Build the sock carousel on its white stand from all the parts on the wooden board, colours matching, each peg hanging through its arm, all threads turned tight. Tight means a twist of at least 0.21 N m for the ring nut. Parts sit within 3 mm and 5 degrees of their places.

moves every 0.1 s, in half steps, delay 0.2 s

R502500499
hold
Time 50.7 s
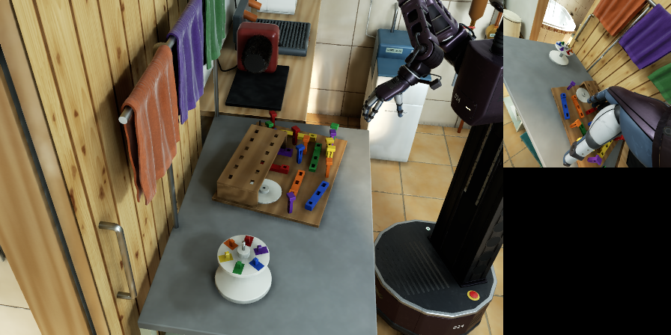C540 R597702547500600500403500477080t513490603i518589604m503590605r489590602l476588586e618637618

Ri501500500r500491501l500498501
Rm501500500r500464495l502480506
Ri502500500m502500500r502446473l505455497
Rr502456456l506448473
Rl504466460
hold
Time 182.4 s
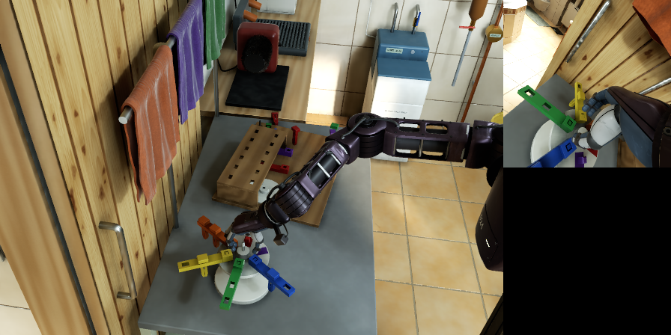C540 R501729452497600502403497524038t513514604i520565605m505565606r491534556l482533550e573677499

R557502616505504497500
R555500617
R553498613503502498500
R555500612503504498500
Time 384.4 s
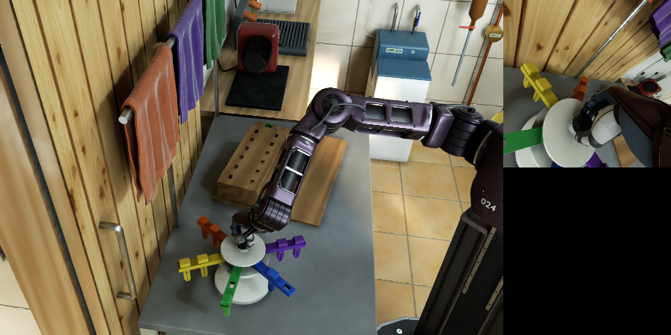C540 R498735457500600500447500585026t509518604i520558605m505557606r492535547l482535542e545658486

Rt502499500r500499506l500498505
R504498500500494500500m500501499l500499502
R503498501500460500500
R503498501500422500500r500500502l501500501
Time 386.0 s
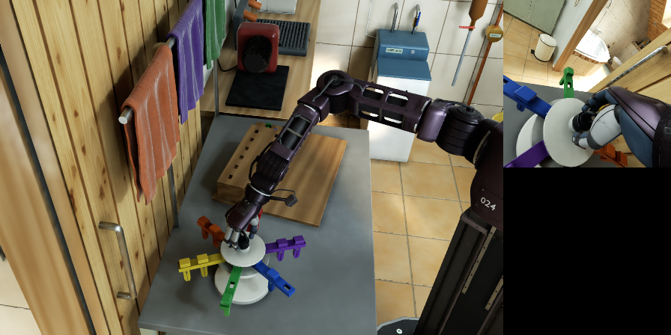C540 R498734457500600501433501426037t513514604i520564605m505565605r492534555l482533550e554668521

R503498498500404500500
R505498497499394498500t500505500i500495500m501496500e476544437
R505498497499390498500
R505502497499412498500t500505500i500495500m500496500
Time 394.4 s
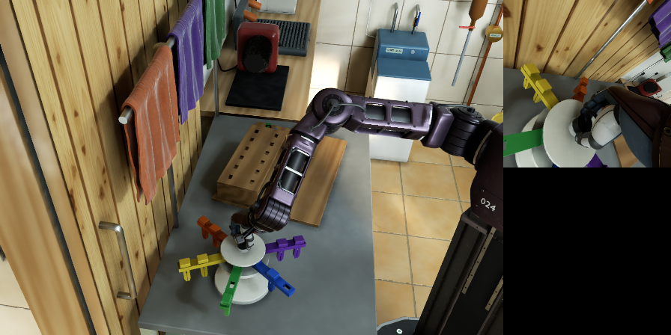C540 R497735457499600500446499584029t509516604i520558605m506558605r492534548l482535543e545658485

R504498500500496500500r500500502l500499502
R503498501500464500500t500502500r500500502l500500501
R503500501500426500500
R504500500502400499500l501500501e511504595
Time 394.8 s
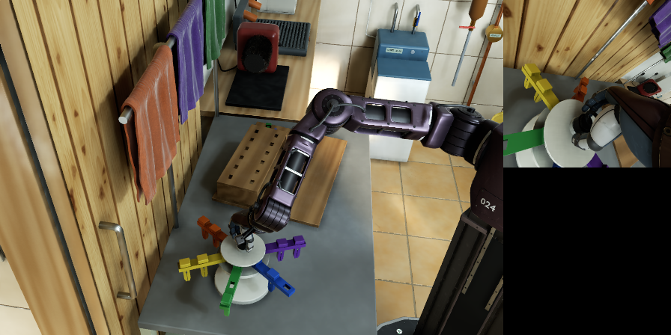C540 R497735457499600501446499584038t513513604i520564606m506564605r492534552l482533546e545658485

R506500498502392499500r500500502l501500501e516536615
R503498498500392500500l500500501e523556618
R501498502500394500500l500500501
R501496502500392500500l500500501e531536589
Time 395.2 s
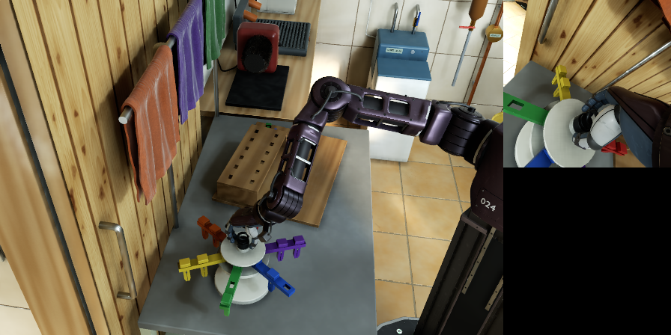C540 R498735456500600501408500540037t512514604i520564606m506564605r492534554l482533548e547660501

R502496499500392500500l500500501
R501498502499402498500l500500501
R502500499499412498500
R502498499499418498500
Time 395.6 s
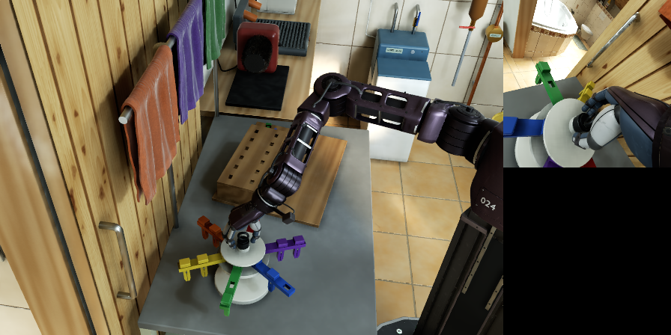C540 R498735457500600502405500469037t512514604i520564606m506564605r492534555l482533549e552667518

R499498498500422500500l501500501
R499498498498422501500
R502498499500418500500
R503498498500406500500
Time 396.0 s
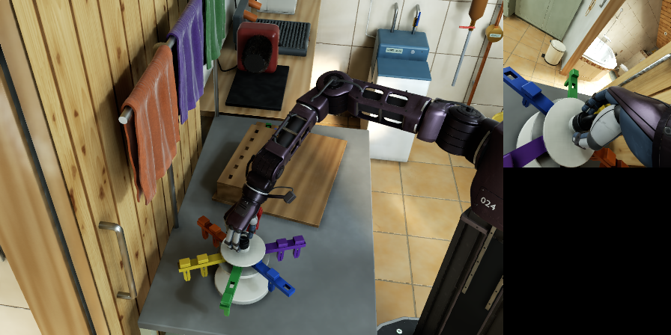C540 R497735457500600501441501419037t512514604i520564606m506564605r492534555l482533550e553668520

R505498497500396500500t500504500i500494500m500495500e477546441
R504500495500392500500
R506500498499410498500t500504500i500494500m500495500
R503496498497448499500t500503500i500496500m500495500
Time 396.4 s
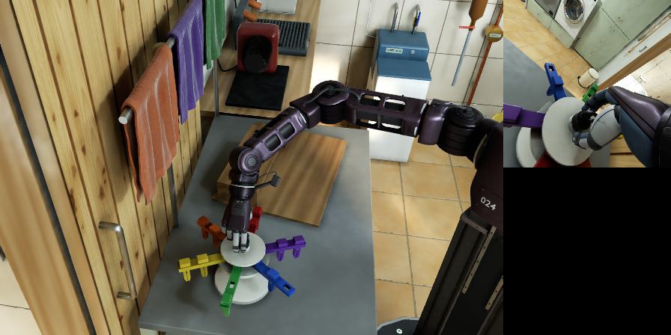C540 R497734457499600501492501400036t512515604i520563606m506563605r492534555l482533550e551673514

R504496500t500503500i500500499m500495500
Rt500503500m500495500
Rt500499500i500499500m500499500
Rt501505500i499495500m500497499l500500499
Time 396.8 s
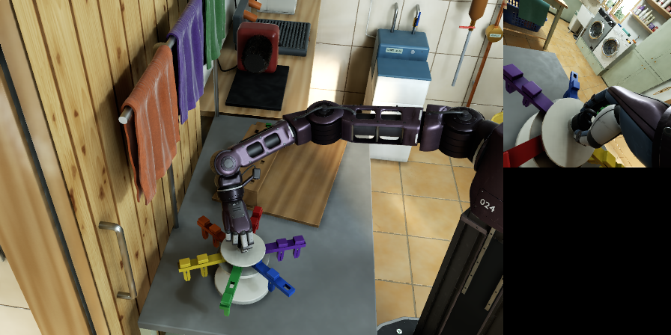C540 R498735456500600500533500406026t513518604i520558606m506557605r492534555l482533550e547677502

Rt501510498i499492499m500494497r500500497l500500498
R503500501501500502500t501509498i499494499m500495498
R502500503t501510498l500500498
R502498503i499494499r500500498l501500498
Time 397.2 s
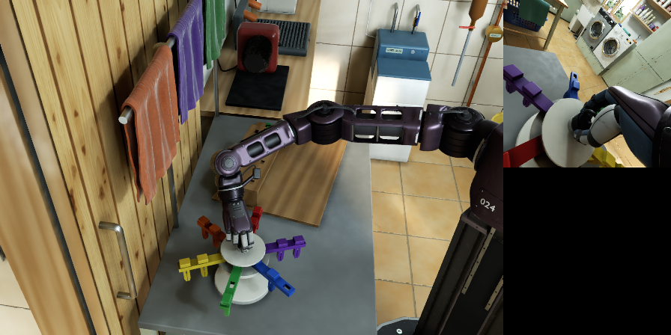C540 R498735456500600500533500405024t513520604i520557605m506556605r492534554l482533549e547677502

Rt500510498m499495498r500500498
Rt501511497i499492498m499493497r500500498l501500498
Rt501513496i499491497r500500498l500500498
R503498501500504500500m500492497r500500498
R500500500500536500500r500500498l500500498
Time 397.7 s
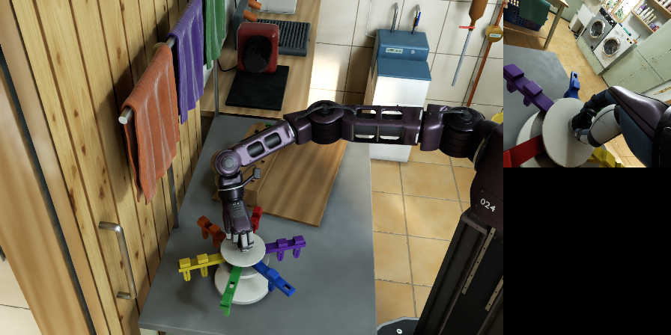C540 R498735456499600500533500406023t513521604i520557606m505556605r492534551l483533546e547677502

R500498500500574500500r500501498e521482574
R503498501500598500500
R503498501500602500500
R503498501498596501500
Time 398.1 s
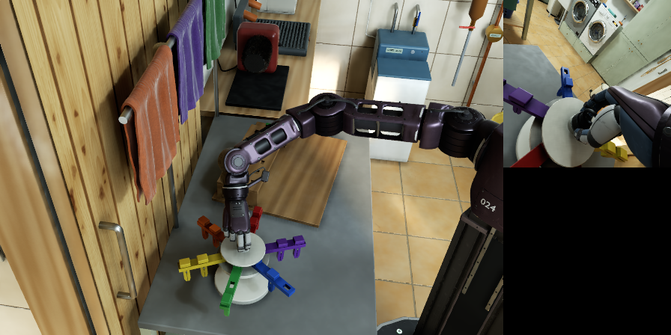C540 R497735456500600501503501400022t513521604i521557605m505555605r492534548l482533544e549676509

R503498501498588501500
R502498499498582501500m500494498r499501499l500501499
R503498498498580501500
R503498498498582501500
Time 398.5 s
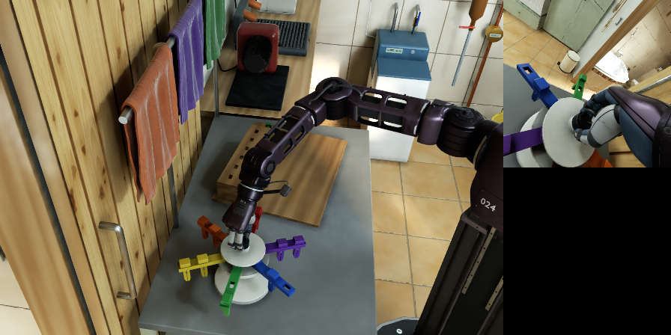C540 R498735457500600501444501417022t513521604i521557605m505555605r492534548l482533544e554672521

R502498499500588500500
R501498497500598500500
R501498497501606502500t502512497i498493498r500501499l500501500e476500451
R501498497499608503500t502514497i498492498
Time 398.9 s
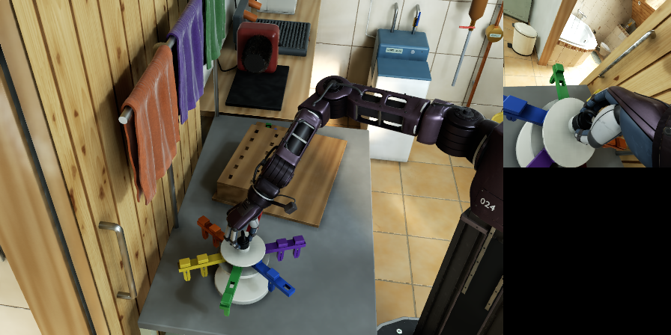C540 R498735457501600501405501469022t512521604i521556605m505555605r491535547l482534543e553672520

R501498497499606503500e470494427
R501500497500598500500e470482419
R502500496502594499500t504515496
R502500499502598499500e479430385
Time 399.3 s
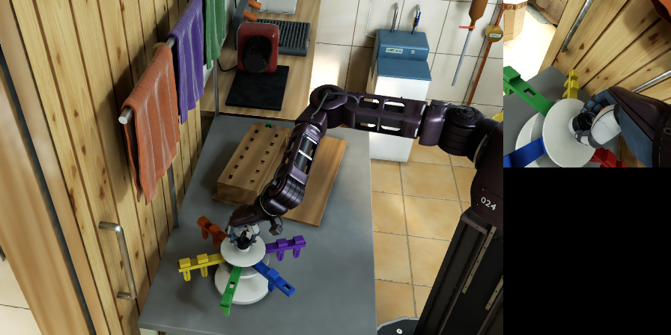C540 R498735457500600500407500537023t510520604i520555605m505555605r491536547l482535543e548670507

R502498499500598500500t504511498i499495499m500496499e487426375
R499496498501568502500t501503500i500498500m500498500
R499496498500532500500t499498500i500501500m500501500
Rt500496500i500503500m500502500
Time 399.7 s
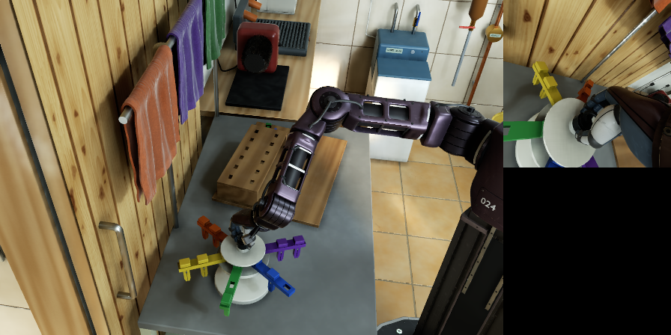C540 R498735457500600501443499582023t510520604i520556605m505556605r491536547l482535543e545659487

Rt501495500i500505500m500505500
R502500499500500500500t502495500i500506500m500508500r500499503l500499503
Rt503497500i500505500m500506500e500494493
R503498498t502500500r500498506l501498505
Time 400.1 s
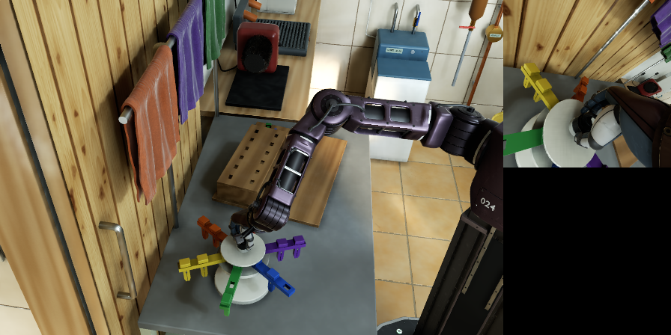C540 R497735457500600500446500584031t510515604i520560605m505559605r491536547l482535543e545659486

R503496498500494500500r500500504l500500503
R503498501500460500500r500500503
R501500502500422500500r500500502l500500501
R504500500499396498500l500500501e510514602
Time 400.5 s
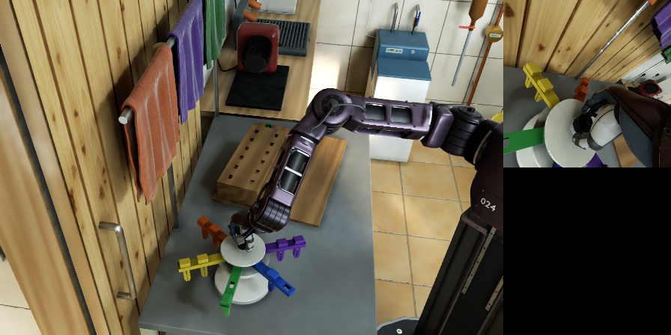C540 R497735456500600501439499579036t512514604i520563605m505564605r491535553l481534548e545657487

R506500498499392498500r500500502e516540615
R504498500498392501500l501500501e525554617
R501498502498392501500r500500501
R501496502498392501500r500499501
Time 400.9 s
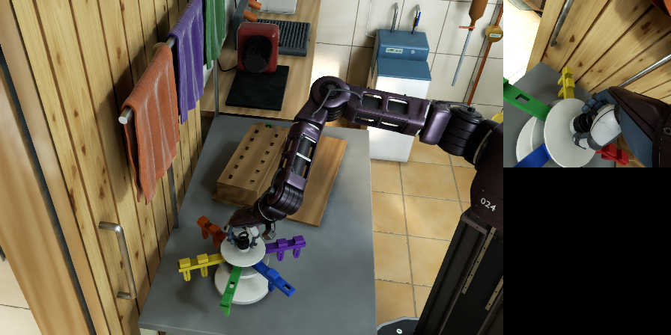C540 R498735456501600501404501530036t512515604i520564605m505564605r491534554l481534549e547660502

R502496499500394500500e526522564
R502498499500404500500l500499501
R502500499499412498500
R502500499497420499500
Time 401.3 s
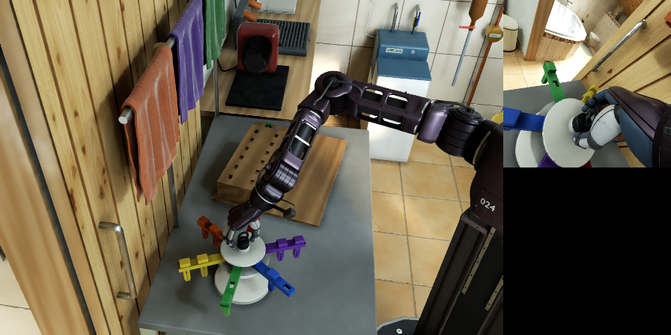C540 R498735456500600501409501459036t512515604i520564605m505564605r491534556l482533549e553666518

R500498500498422501500
R500498500501422502500
R501498497500416500500
R503498498500404500500
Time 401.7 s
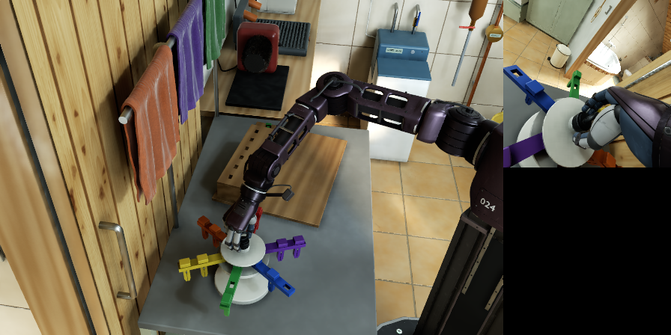C540 R497735457500600501443501418036t512515604i520564605m505564605r491533556l482533550e554668521

R505498497497394499500t501505500i500495500m500495500e476546437
R505498497497390499500
R506502498499414498500m500495500
R504498495500452500500t500503500i499500500m500495500
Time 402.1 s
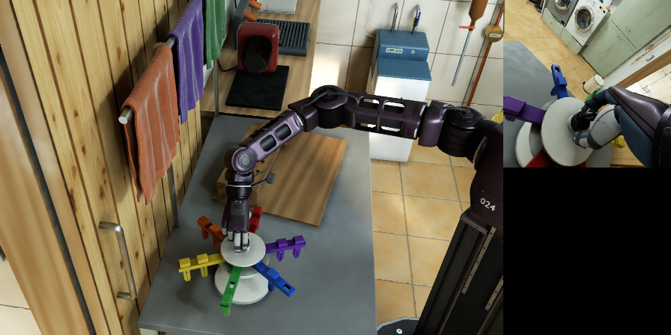C540 R497735457500600501504501400032t512517604i520561605m505562605r491533556l482533550e550673513

Rt500503500i500501500m500495500
R504496502501498502500t500499500m500495500
Rt500501500i500499500m500499499
R503498501t500507499i500496499m500496498r500500499l500500499
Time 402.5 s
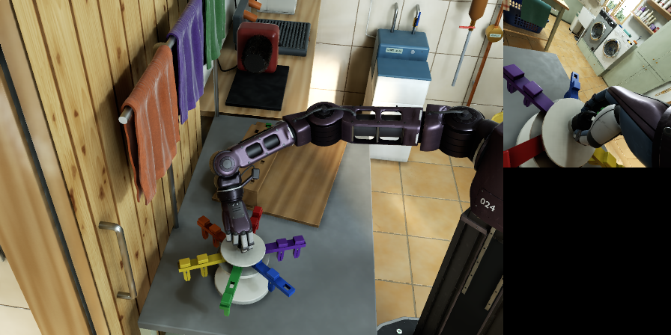C540 R498735456500600500534500406027t513519604i520560605m505557606r491533556l482533550e547677501

R503498501500508500500t500509498i499495499m500495497r500500497l501500498
R503498501501540502500t500506499i500497500m500496499
R503498501501578502500t500507499m500495499l501500498
R503498501501598502500t501509498i499496499r500500498l501500498
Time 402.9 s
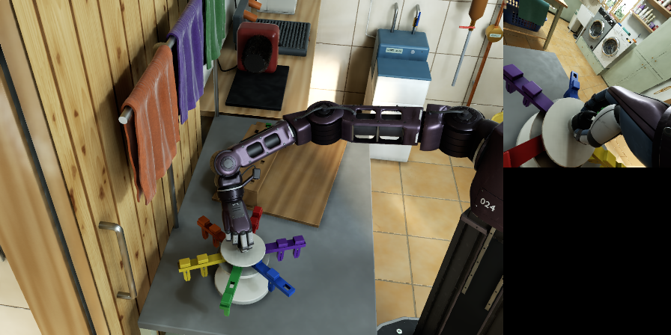C540 R497735456500600501525501403024t513520604i520558605m505556605r492533554l482533548e548677505

R503498501498602501500t502511498i499495499m500494498r500500498e527474573
R502500499498594501500t503512497i499494498m500492497r500500498l500500498
R503498498498586501500t502514496i499493498r500500498l500500498
R502498496498582501500r500500498
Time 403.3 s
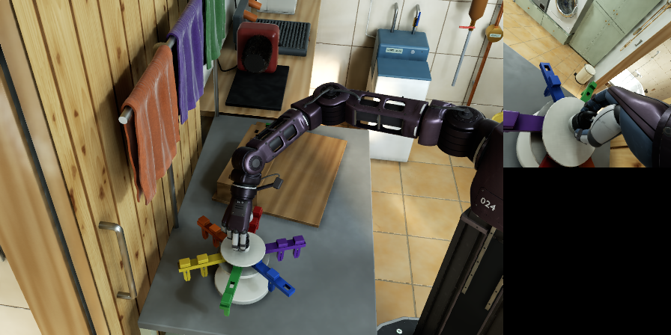C540 R497735457500600501468501405023t512521604i520558605m505556605r492533552l483533547e552674517

R502498496498582501500t502514496r500500498l500501498
R502498496498584501500t503514496r500501498
R501498497500588500500
R501498497500598500500
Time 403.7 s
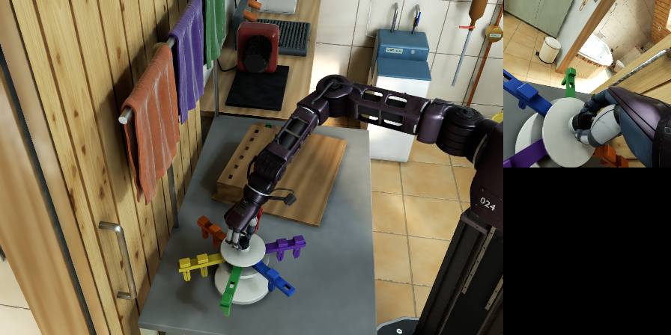C540 R498735457500600501419500442023t511521604i520557605m505555605r492533549l482533544e555671522

R501498497501606502500
R501498497499612503500t504515496r500501499l500501499
R500498496501608502500e469498421
R500500496500600500500e469474413
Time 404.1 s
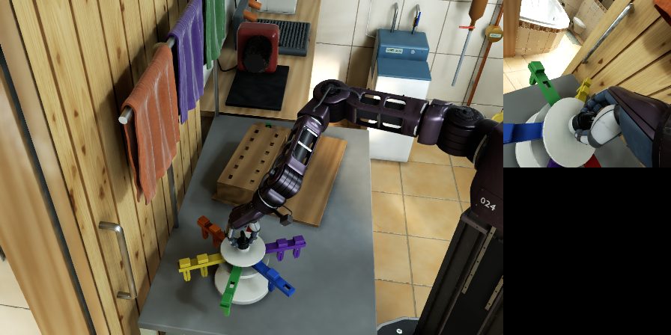C540 R498735457500600500400500497023t511521604i520557605m505555605r492534549l482534544e552672517

R501500494502594499500
R501500497502600499500t506515496i499495499r499501499
R499498498503598501500t504510498i499496499m500495498r500501499e488430373
R498496497503566501500t501503500i500499500m500498500r501500500
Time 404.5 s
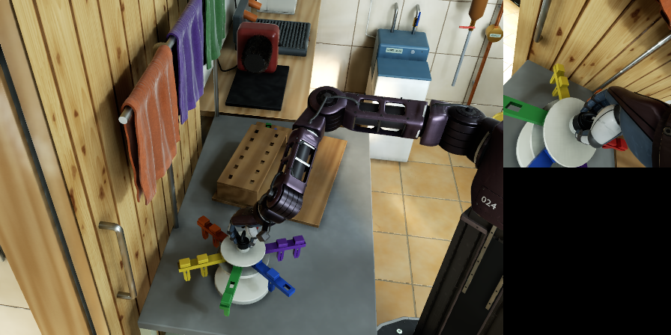C540 R498735457500600500419500559023t511521604i520557605m505556605r492535548l482535543e547668502

R496496498501528502500t499498500i500501500m500501500r500499501
Rt500496500i500503500m500503500
Rt501495500i500505500m500506500
Rt502496500m500508500r500500502l501498502
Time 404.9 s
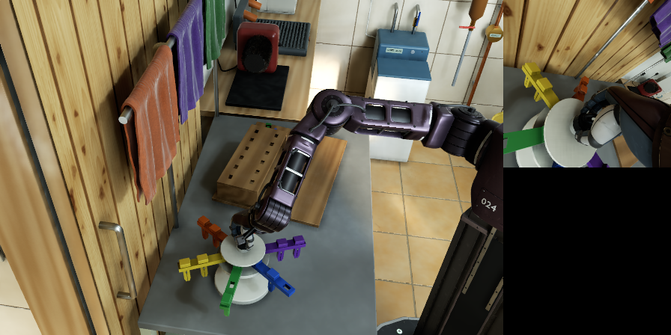C540 R498735457499600500446499584026t510518604i520558605m505557605r492535548l482535543e545659486

Ri500503501m500505500r500499505l500499504
Rt501499501i500502501
R504498500500492500500t501500500l500500502e501492502
R503498501500456500500t501501500i500501500r500500502l500500503e504482528
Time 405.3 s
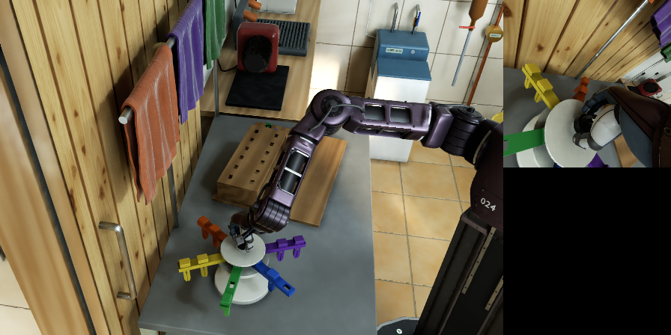C540 R497735456499600500446499584037t512514604i520563606m505564605r492534552l482533546e545659486

R502498499502418499500r500500502
R504500500501396497500e510516602
R504500500499394498500r500500502l500500501e517546620
R504498502498394501500e525560622
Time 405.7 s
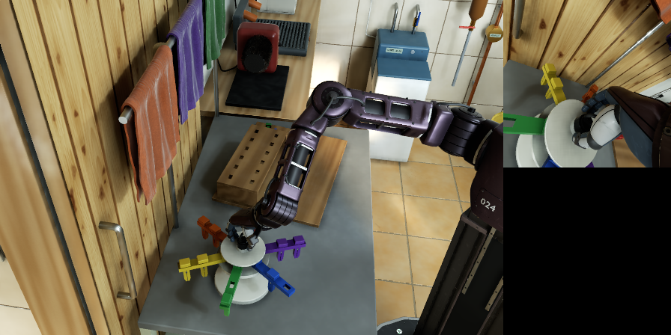C540 R497735456500600501420499560037t513515604i520564606m505564605r492533554l482533549e546656491

R501496502498394501500
R503496501500392500500l501500501
R502498499500396500500e527520561
R502498499500404500500
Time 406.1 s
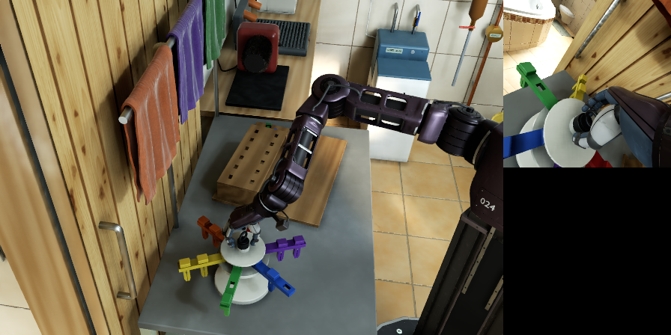C540 R498735456501600501400501492037t513515604i520564606m505564605r492533556l482533549e550665512

R500498500498414501500
R500498500498418501500
R500500500500422500500
R500498500500424500500
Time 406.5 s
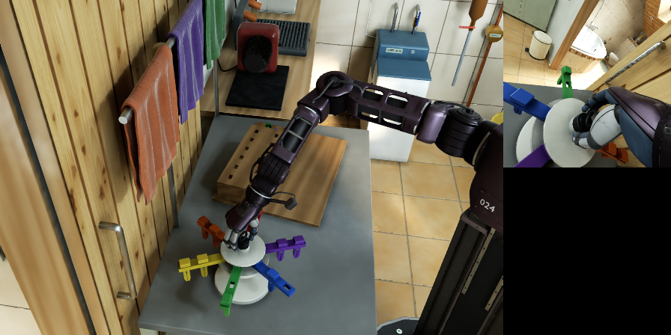C540 R498735456500600501429501430037t513515604i520564606m505564605r492533556l482533550e554668521

R501498497500414500500
R503498498500404500500t500501500i500498500m500498500
R505498497500394500500t500505500i500494500m500495500e474544433
R505498497499392498500m500495500
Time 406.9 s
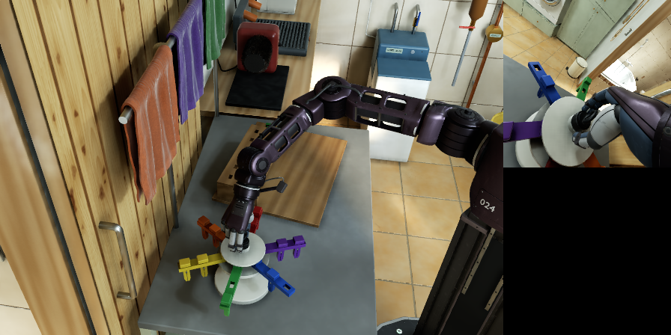C540 R497735457500600502478501403036t513515604i520564606m505564605r492533556l482533550e551671516

R506502498499416498500i500494500m500495500
R504498495498456501500t500504500i500499500m500495500
Rt500499500m500495500
R504496502m500495500
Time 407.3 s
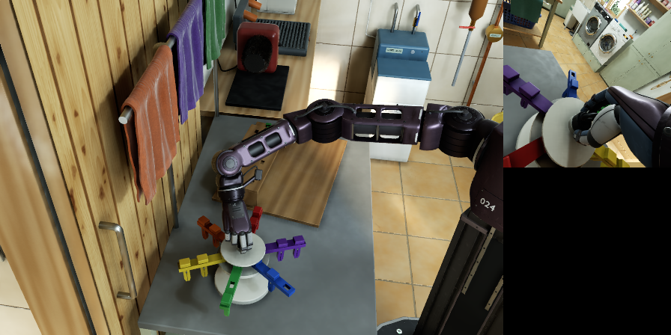C540 R497735456500600500532500405027t513518604i520558606m505557605r492533556l482533550e547677502

R504496502500500500500t500502500i500498500m500499500
R503498501t500507499i499495499m500497498r500500499l500500499
Rt501510498i499493498m500495497r500500497l500500498
R503498501500510500500t501511497m500494497
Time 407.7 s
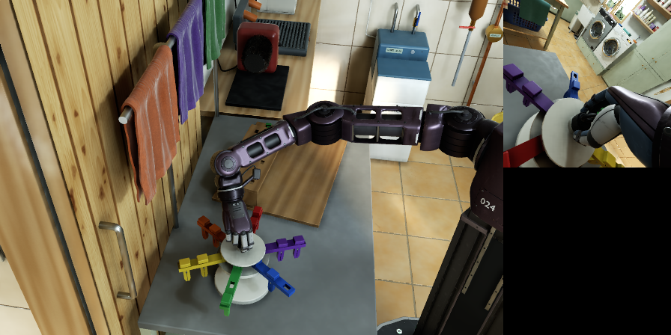C540 R498735456500600500533500406026t513518604i520558606m505556606r492533556l482533550e547677502

R503498501503544501500t501511498i499494499l500500498
R503498501501580502500r500500498l500500498
R504498502499598503500i499494499r500500498e532474591
R504498502498600501500t502513497i499493498m500494498r500500498l501500498
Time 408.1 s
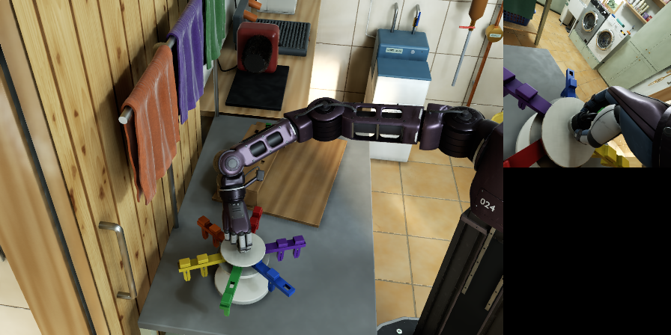C540 R497735456500600501516501401023t512520604i520557605m505555605r492533553l482533548e548677505

R503498501500594500500t503514496i499492497m500492497r500500498
R503498498498586501500t503515496i499491497r500500498l500501498
R503498498498582501500r500500498l500500498
R503498498498580501500r500501498l500500498
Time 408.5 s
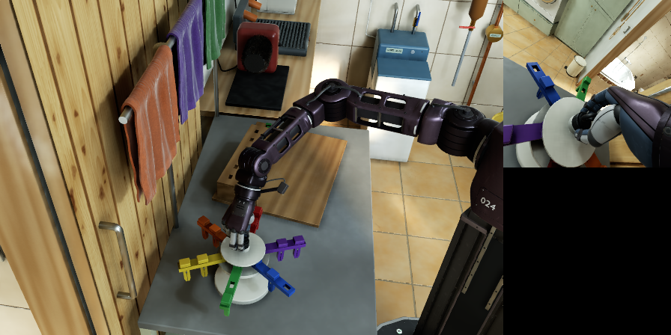C540 R497735457500600501447501415022t511521604i520556605m506555605r492533550l483534545e554672521

R503498498500582500500
R503498498501590502500
R502498496501600502500
R502498496501606502500t505515496r499501499l500501499
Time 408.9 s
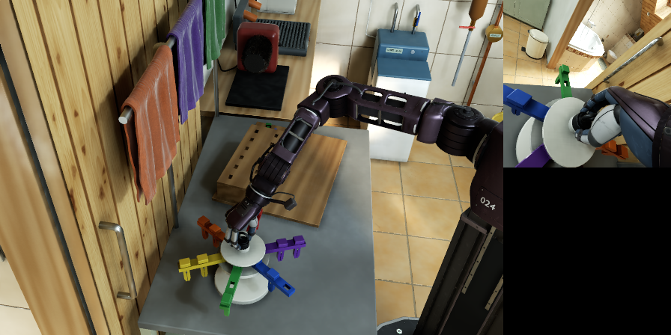C540 R498735457501600500414501449022t511521604i520556605m506555605r492534548l482534544e554671522

R501498497501610502500e471500436
R500498496501606502500e469494421
R501498494501598502500e469474413
R501500494503594501500
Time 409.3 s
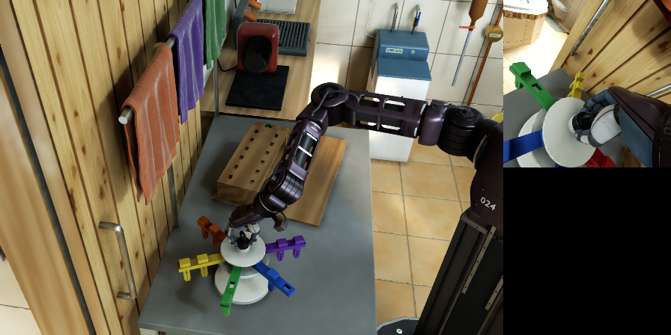C540 R498735457501600500401501517022t511520604i520556605m506555605r491535548l482535543e551672514

R500500496503600501500t506516496m499493498r500501499
R500496496503594501500t504510498i499495499m499495499e489430374
R498494497502562503500t501502500i500499500m500499500r500500501
Rt500498500i500501500m501501500r500499501
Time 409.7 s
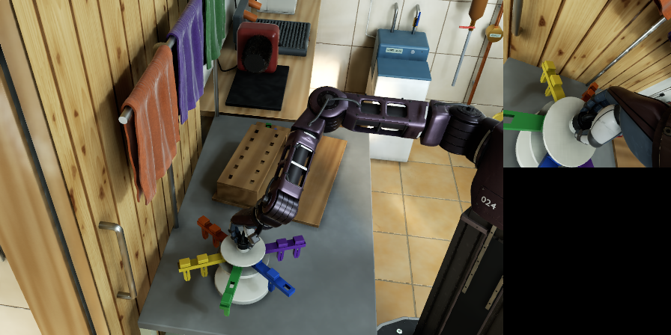C540 R498735457501600500432501573022t511521604i520556605m505555605r491535547l482535543e545664496

Rt500496500i500503500m501503499
Rt501494500i500506500m501507499l500500501
R501498497t502495500i500506500m500508500r500499503l500499501
Rt502498500m500505500l500499504
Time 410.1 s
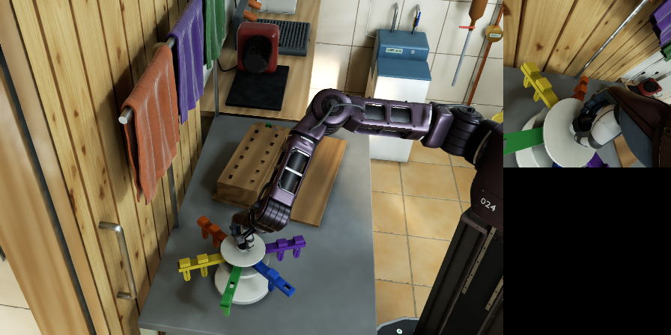C540 R498735457500600500447500585030t511516604i520560605m506559605r491535548l482535543e545659486

Rl500499503
R503498501500488500500r500500505l501499505
R501498502500452500500r500500504e504486536
R503498501502416499500l501500503
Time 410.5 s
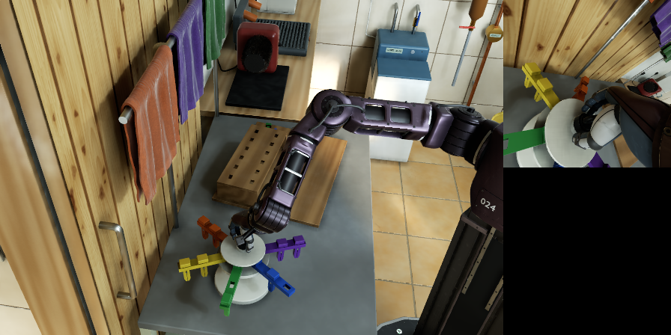C540 R497735456500600500446499584037t512514604i520563605m506564605r492534551l482533546e545659485

R504498500501396497500r500500502e511514600
R506500498499392498500l500500501e518548621
R503498501498394501500e526558619
R501498502498392501500
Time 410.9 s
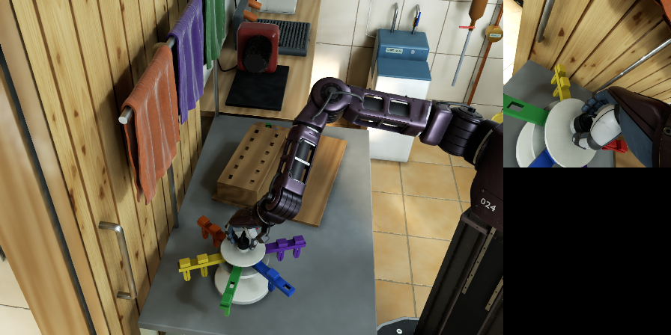C540 R498735456501600501406501535037t512514604i520563605m506564605r492533555l482533550e547661502

R500496500500392500500
R502496499500394500500
R503498501500406500500e519514540
R503500501497416499500
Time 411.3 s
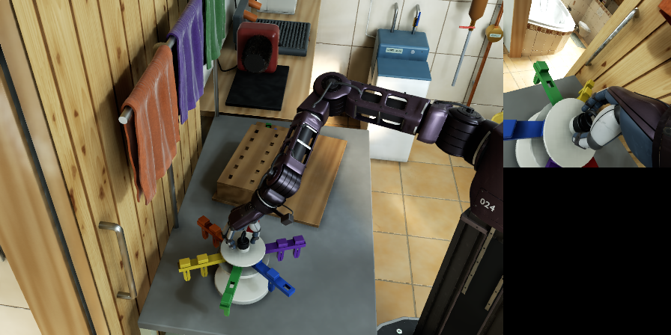C540 R498735456500600501404501472037t512514604i520563605m506564605r492533556l482533550e551666516

R500500500499420498500
R497498499500422500500
R499498498501422502500
R503498498498414501500
